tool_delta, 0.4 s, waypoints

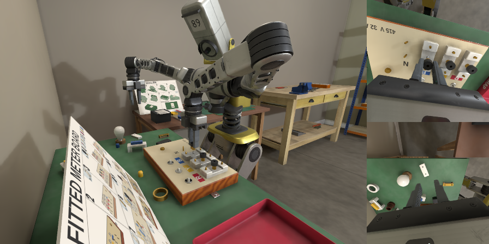R -267 182 978, 0 100 1, 73 0 68, 32. L 35 285 643, 1 100 0, 49 0 -87, 22. Base. Camera 1183, 0 29 96, 100 2 0

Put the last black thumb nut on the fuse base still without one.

R500500500 L500499504500499500478 B500500500
